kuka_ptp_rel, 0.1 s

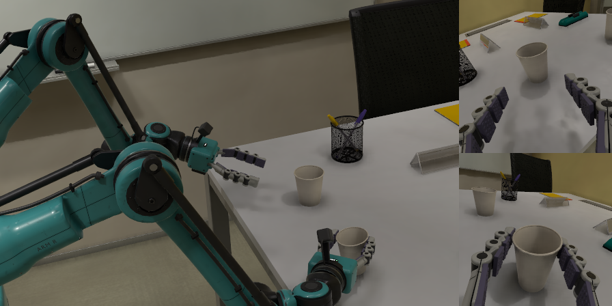R joints 6 72 152 81 55 97, 787 -52 822, 66 74 -12, 75 -66 -4, 62. L joints 27 60 158 69 59 101, 711 301 826, 83 -47 -31, -50 -87 0, 85. Torso joints 87. Camera 220 -1195 1679, 24 86 -45, 95 -31 -7

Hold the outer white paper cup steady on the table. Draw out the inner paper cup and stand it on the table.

R: PTP_REL {A1 -0.01, A2 0.08, A3 -0.14, A4 -0.23, A5 0.14, A6 1.20}
R: GRIP(61.7)
